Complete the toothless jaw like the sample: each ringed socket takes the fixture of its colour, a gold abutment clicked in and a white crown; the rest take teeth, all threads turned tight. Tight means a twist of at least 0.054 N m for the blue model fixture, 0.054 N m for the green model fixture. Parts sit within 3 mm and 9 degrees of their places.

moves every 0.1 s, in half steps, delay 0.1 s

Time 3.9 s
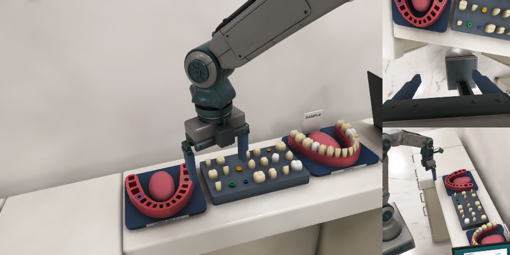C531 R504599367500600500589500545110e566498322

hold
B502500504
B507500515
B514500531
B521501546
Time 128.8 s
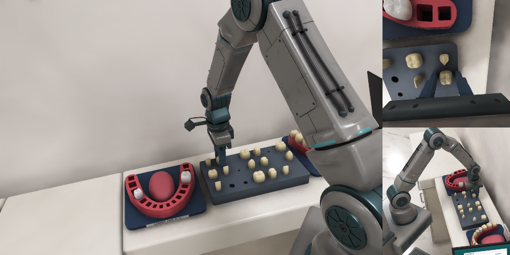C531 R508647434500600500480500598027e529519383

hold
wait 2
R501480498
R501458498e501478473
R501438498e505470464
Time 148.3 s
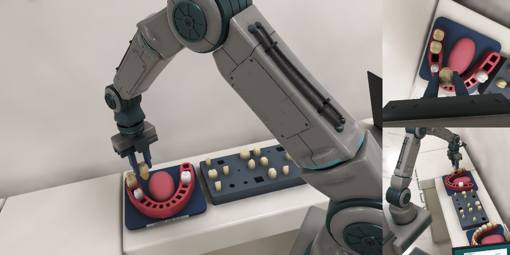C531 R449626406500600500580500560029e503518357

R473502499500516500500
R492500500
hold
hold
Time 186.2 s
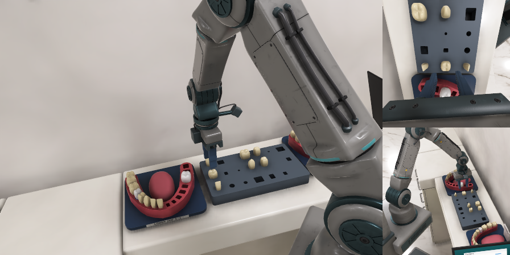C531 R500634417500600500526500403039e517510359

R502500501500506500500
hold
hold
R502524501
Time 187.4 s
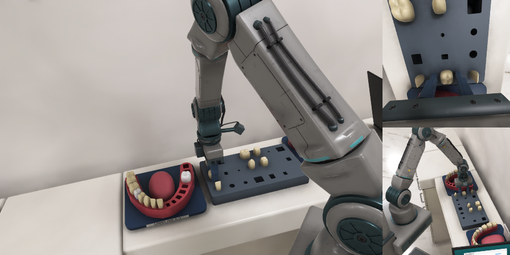C531 R501647418500600500520500402039e512516366

R500502500
R500500500500498500461
hold
R500500500500500500500
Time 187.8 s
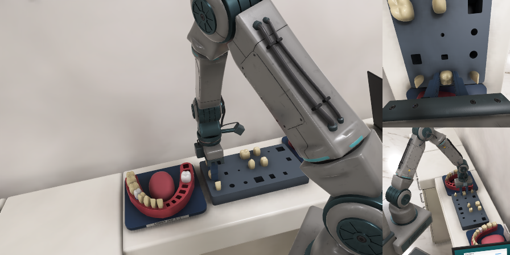C531 R501647418500600500521500402026e512517367

R500500500
hold
hold
R500480500
R500458500
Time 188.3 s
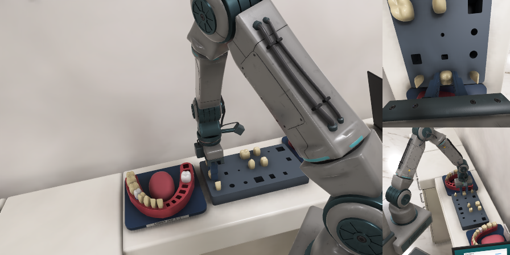C531 R501647418500600500521500402026e512517367

R501438498
R500428500500498500500
R495436505500480500500
R485452508500460500500
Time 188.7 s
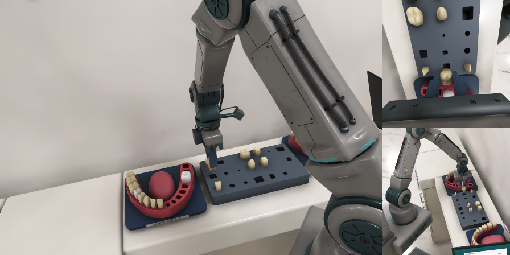C531 R500633418500600500523500403026e516510360

R468468518500444500500
R456480525501434498500
R451490530501426498500
R449496530500422500500
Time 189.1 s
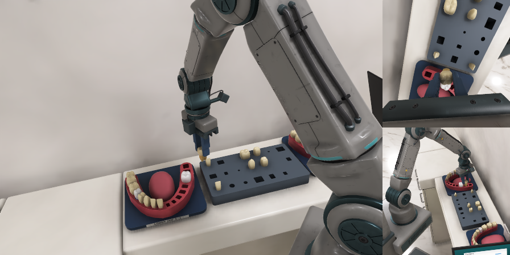C531 R493627422500600500563500423026e519509359

R455500527500420500500
R461502523500420500500
R466500518500424500500
R471500515500430500500
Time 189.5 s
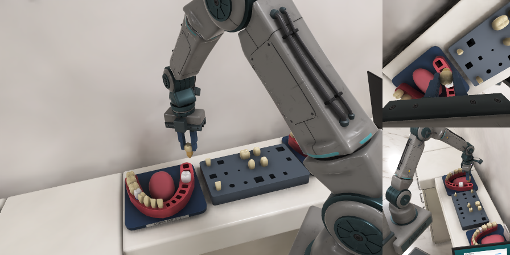C531 R483627428500600500596500473026e517513366

R478502513500440500500
R485504510500452500500
R492502506500472500500
hold
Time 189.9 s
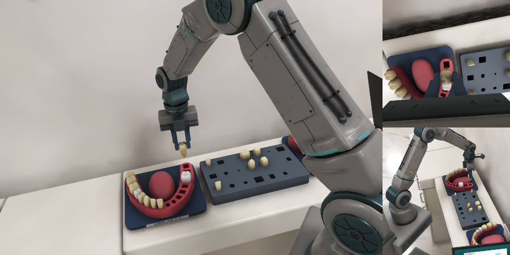C531 R479627430500600500599500514026e517515370

hold
R500520500
R502542501e497514520
R502552501e494520523
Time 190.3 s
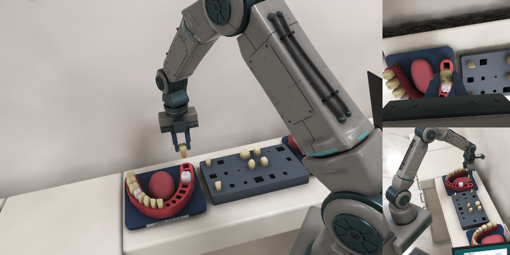C531 R479630430500600500599500515026e517516371

R502552501
R501548498
R500542500
R502532501
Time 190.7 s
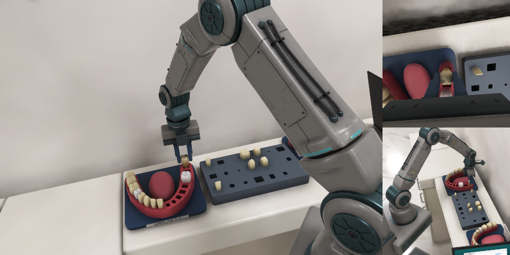C531 R479641430500600500599500515026e515521376

R500520500
R500510500
hold
hold
R500502500500500500510
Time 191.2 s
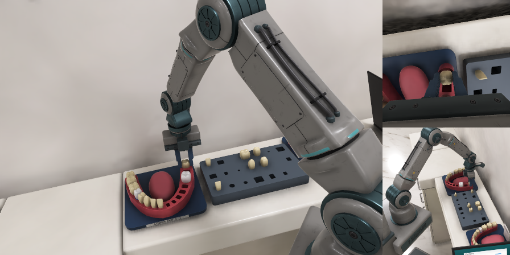C531 R479645430500600500599500515026e513523378

R500502500500500500507
hold
hold
R500492500
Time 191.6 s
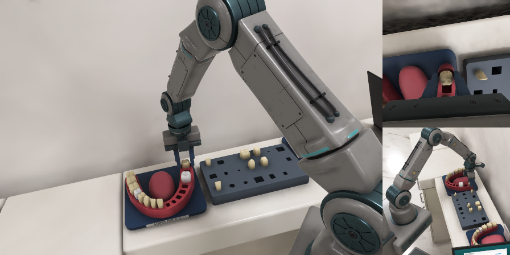C531 R479645430500600500599500515033e513524378

R500482500
R500470500
R500462500
R510458503500510500500
